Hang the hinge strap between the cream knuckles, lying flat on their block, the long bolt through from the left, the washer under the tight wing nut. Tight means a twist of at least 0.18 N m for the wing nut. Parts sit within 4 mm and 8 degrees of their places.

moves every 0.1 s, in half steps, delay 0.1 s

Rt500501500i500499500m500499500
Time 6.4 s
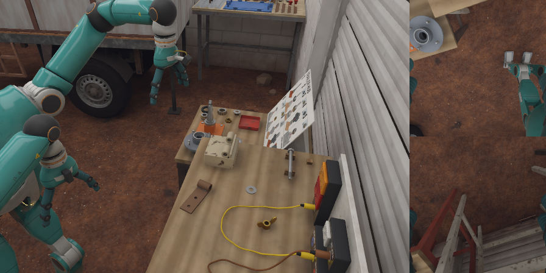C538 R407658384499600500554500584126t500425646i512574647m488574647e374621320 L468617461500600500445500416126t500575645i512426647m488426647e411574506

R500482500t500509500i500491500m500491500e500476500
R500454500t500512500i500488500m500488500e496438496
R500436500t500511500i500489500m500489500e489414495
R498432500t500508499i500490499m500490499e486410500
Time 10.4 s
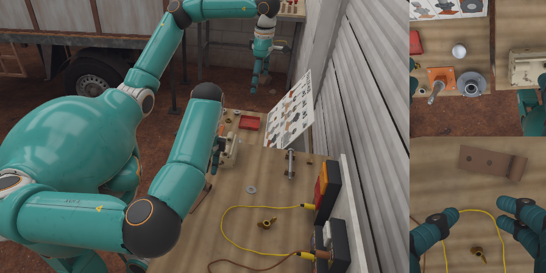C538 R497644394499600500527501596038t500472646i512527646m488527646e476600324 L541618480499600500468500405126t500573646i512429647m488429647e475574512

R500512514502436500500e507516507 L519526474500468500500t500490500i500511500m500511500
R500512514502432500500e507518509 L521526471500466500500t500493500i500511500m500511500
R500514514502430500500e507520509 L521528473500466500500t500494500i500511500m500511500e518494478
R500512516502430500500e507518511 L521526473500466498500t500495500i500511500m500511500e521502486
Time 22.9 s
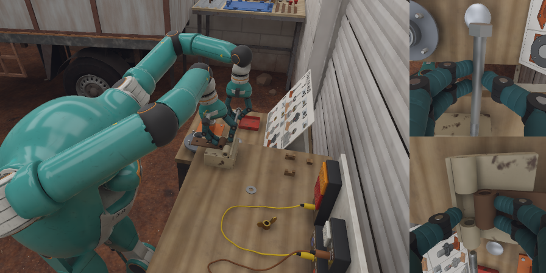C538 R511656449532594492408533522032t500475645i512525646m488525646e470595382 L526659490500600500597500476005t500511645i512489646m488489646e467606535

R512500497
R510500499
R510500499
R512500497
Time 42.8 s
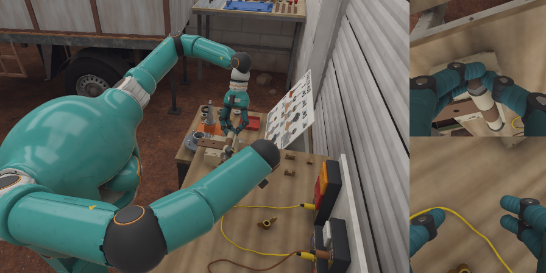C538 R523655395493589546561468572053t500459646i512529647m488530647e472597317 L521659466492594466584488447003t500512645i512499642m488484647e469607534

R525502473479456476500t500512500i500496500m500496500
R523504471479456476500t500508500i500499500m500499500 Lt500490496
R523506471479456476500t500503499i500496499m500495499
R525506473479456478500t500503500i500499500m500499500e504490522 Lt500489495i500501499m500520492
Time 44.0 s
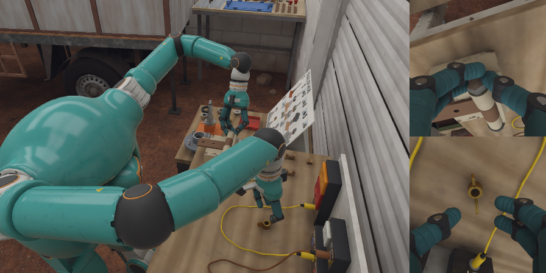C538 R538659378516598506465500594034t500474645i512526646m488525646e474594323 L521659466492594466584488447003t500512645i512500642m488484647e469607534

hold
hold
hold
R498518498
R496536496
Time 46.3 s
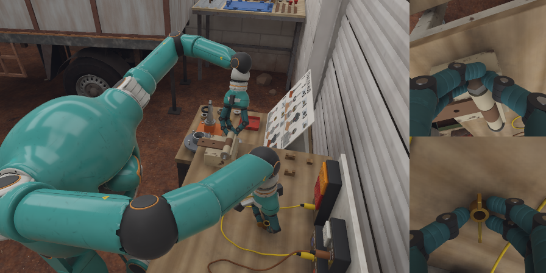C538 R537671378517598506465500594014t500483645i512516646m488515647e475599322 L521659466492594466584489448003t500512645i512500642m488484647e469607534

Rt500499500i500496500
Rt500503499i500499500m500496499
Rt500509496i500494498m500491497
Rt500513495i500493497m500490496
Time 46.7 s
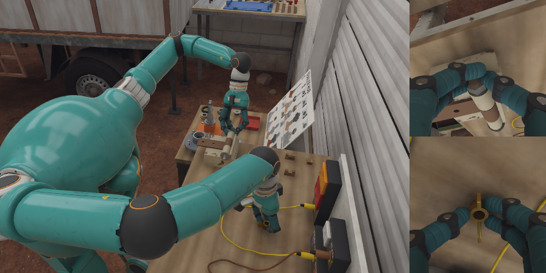C538 R537671378517598506465500594012t500484645i512514647m488513647e475599322 L521659466492594466584489448003t500512645i512500642m488484647e469607534

hold
Ri500492497m500490497
hold
Rt500512495m500490496
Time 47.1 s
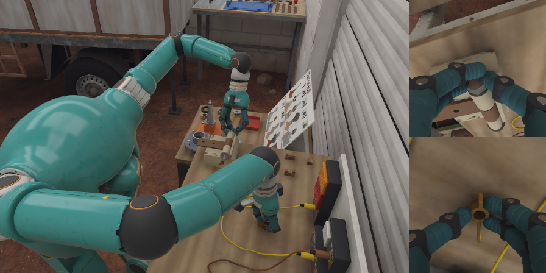C538 R537671377517598506465500594011t500485645i512513646m488513647e475599322 L521659466492594466584489448003t500512645i512500642m488484647e469607534

Ri500492497
Rm500489496
R500494498t500513495i500491497
R500486498m500489496
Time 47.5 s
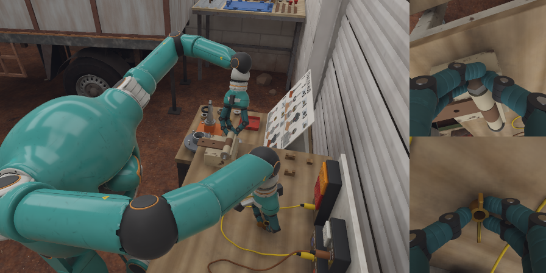C538 R537671377516598506465500594010t500486645i512513646m488513647e475599322 L521659466492594466584489448003t500512645i512500642m488484647e469607534

R496474500t500513494i500491496m500488495
R492464503
R487452506t500514494m500487495 Lt500489495i500499500m500520491
R481446512504502504500
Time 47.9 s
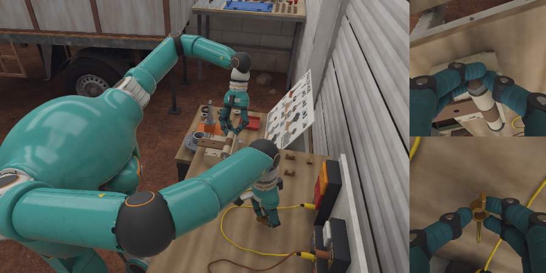C538 R536663378517598506465500594009t500486645i512513646m488513647e474595322 L521659466492594466584489448003t500512645i512500642m488484647e469607534

R472452521515514512500i500490496
R467464530531528523500e494498487
R466478536540538530500t500514494i500489496m500486494e496510480 Lt500487495i500501500m500521491
R465490542544542533500e497526472
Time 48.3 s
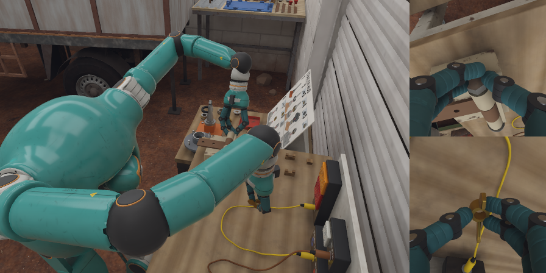C538 R530655384507598520480482596009t500486645i512513646m488513647e472594320 L521659466492594466584489448003t500512645i512499642m488484647e469607534

R463500544546542535500e496538464
R463502544548542533500e491544455
R463502544548542533500e486544451 L498500496
R461504545546542533500e484548451 Lt500489495i500499500m500520491
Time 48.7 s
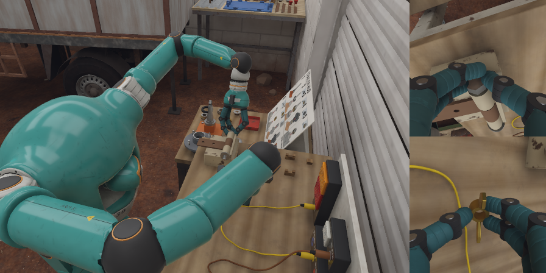C538 R521655396495583556524447581009t500486645i512513646m488513647e471603310 L521659466492594466584488448003t500512645i512500642m488484647e469607534

R461504545546542535500e483550454 Lm500519492
R461504545548542533500e479550454 Lm500520491
R461506547548542533500e477552456
R463508546546542533500
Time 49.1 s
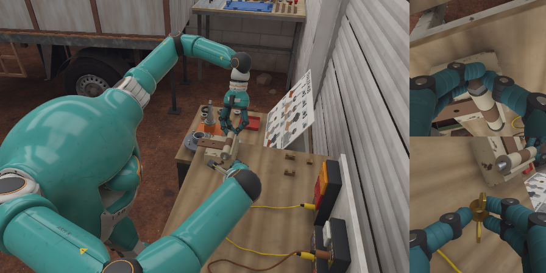C538 R512655407499558582561435546009t500486645i512513646m488513647e466613301 L521659466492594466584489448003t500512645i512499642m488484647e469606534

R469512546546542533500 Lt500488495m500521491
R475514545548542533500
R485518542548542533500
R494520535544540531500
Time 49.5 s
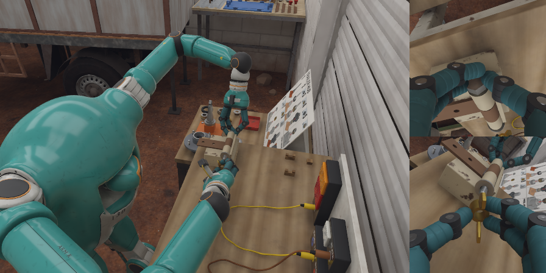C538 R507657417517529594584446501009t500486645i512513646m488513647e463627297 L521659466492594466584489448003t500512645i512499642m488484647e469607534

R501520526533530522500
R502514520520518514500
R501508512509508505500
hold
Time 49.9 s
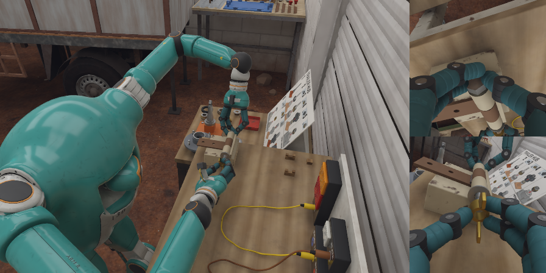C538 R508660422529516594589458480009t500486645i512513646m488513647e463636298 L521659466492594466584489448003t500512645i512499642m488484647e469607534

hold
hold
R502500504506504499500
R503502508508506499500
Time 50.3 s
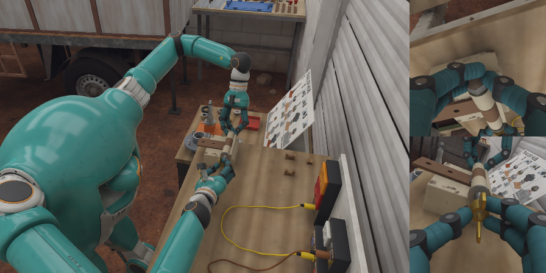C538 R508660423530514594588458478009t500486645i512513646m488513647e463638299 L521659466492594466584489448003t500512645i512499642m488484647e469606534

R501502510506504497500
R501500510
R501500510
R503500510
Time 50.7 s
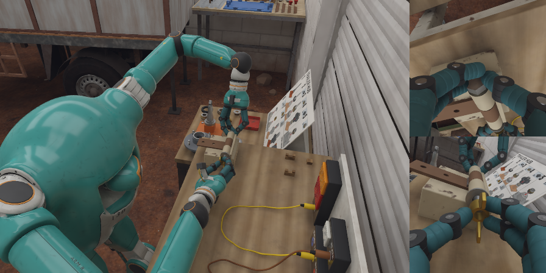C538 R508660425532511594587458475009t500486645i512513646m488513647e464641301 L521659466492594466584489448003t500512645i512499642m488484647e469606534

R503500510
R501500510
R501500508
R503498506
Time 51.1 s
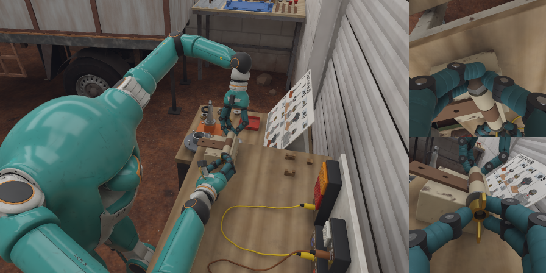C538 R509661427532511594587458475009t500486645i512513646m488513647e465640303 L521659466492594466584489448003t500512645i512499642m488484647e469606534

R503498506
R500500504
hold
hold
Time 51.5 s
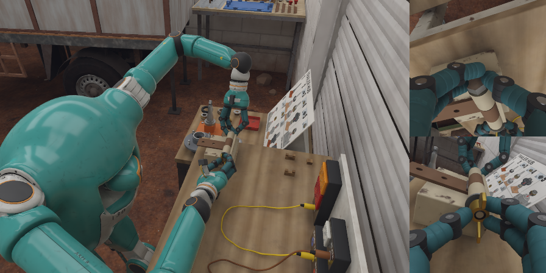C538 R509661428532511594587458475009t500486645i512513646m488513647e466640303 L521659466492594466584489448003t500512645i512499642m488484647e469606534

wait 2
R500498500503500510500
R500498500507500523500
R500498502508500533500
R500498502508500535500
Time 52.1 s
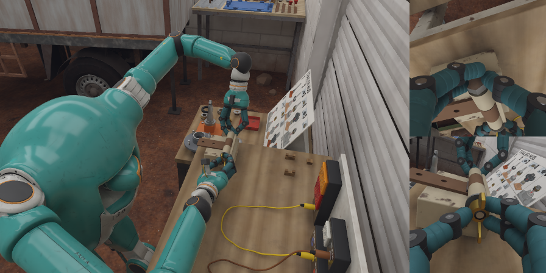C538 R509660428531513594592472474009t500486645i512512646m488513647e466640304 L521659466492594466584489448003t500512645i512499642m488484647e469606534

R500498502508498535500
R500498504508498535500
R500498502508500535500
R498498502510500535500
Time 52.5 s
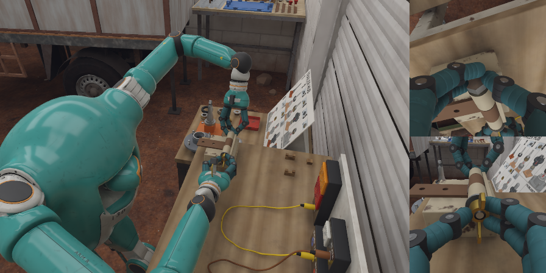C538 R510660428526515595596500473009t500486645i512512646m488513647e467639304 L521659466492594467584489447003t500512645i512499642m488484647e469606534

R500498502510500535500
R500500502508500537500
R500498502505500528500
R498498502504500514500
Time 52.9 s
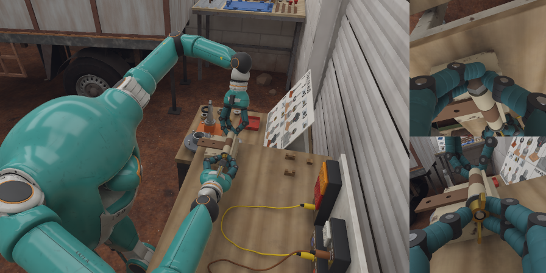C538 R510660428523515596593525474009t500486645i512512646m488513647e467639304 L521659466492594466584489447003t500512645i512499642m488484647e469606534

hold
hold
R500500500t500507498i500494498m500493498
R500500500500498498500t500499500i500499500m500499500
R502498498493498493500t500499500i500502500m500501500
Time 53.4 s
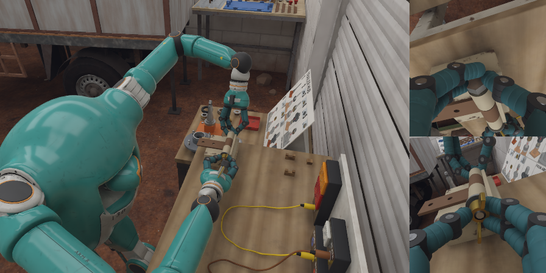C538 R510660428523515596593527474010t500485645i512512646m488513647e467639304 L521659466492594466584489447003t500512645i512499642m488484647e469606534

R504496496488496487500t500498500i500503500m500503500
R505492491486496483500t500497500i500504500m500504500
R507490489484496482500t500492500i500508500m500509499e506462497
R507488489484496482500t500482499i500516500m500516499e504458500
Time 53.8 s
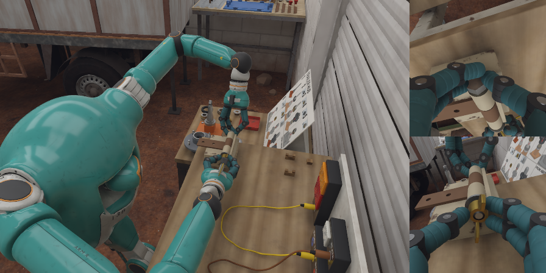C538 R510659427522521595596515475017t500482646i512516646m488517647e468631304 L521659466492594466584489448003t500512645i512499642m488484647e469607534

R509486489484496484500t500483499i500517500m500517499
R509482491488496485500t500489500i500513500m500512500
R509486493491496491500
R511486493495498494500
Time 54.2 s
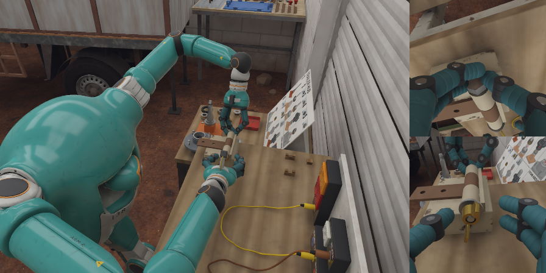C538 R512656425522528594597502477051t500465645i512533646m488533646e469623304 L521659466492594466584488448003t500512645i512499642m488484647e469606534

R513488494
R516492496
R520492496
R523494493
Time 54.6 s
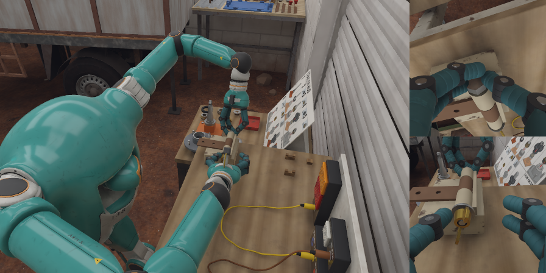C538 R516654425522529593597499478052t500464645i512534646m488534647e469623304 L521659466492594466584489448003t500512645i512499642m488484647e469606534

R527502493
R533518492
R535534490
R519546494
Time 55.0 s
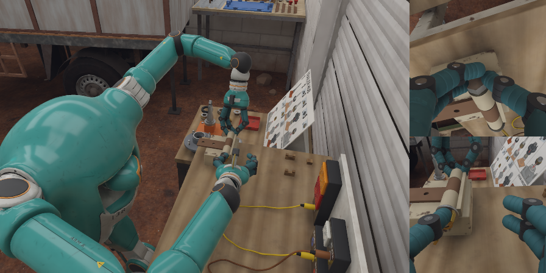C538 R521655423521529593598500478054t500463646i512534646m488534647e470627305 L521659466492594466584488448003t500513645i512499642m488485647e469606534

R498552500t500502500
R475544507
R457528511
R449504512
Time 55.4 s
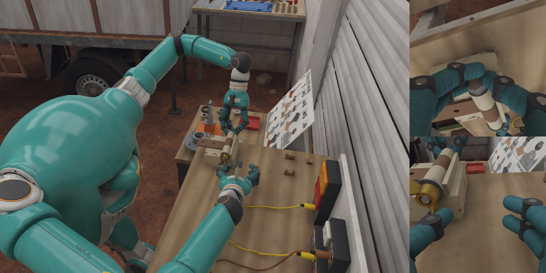C538 R520665424522528593597500478051t500466645i512534646m488534647e469635306 L521659466492594467584489448003t500512645i512499642m488484647e469606534

R451482512
R465460510t500497500
R484448504
R508448497t500497500
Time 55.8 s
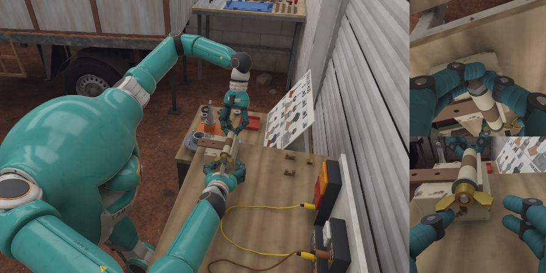C538 R512661426522529593597499477051t500466645i512534646m488534647e469624304 L521659466492594466584489448003t500513645i512499642m488484647e469606534

R529458493
R545476489
R551498486
R545524489
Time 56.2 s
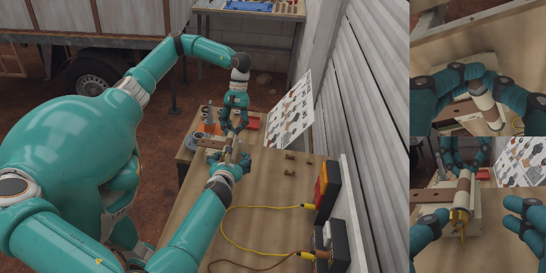C538 R518654424522529593597499478055t500462646i512534646m488534647e470626305 L521659466492594466584489448003t500513645i512499642m488484647e469606534

R531542492t500503500
R510550497
R488552501t500504500
R467540508
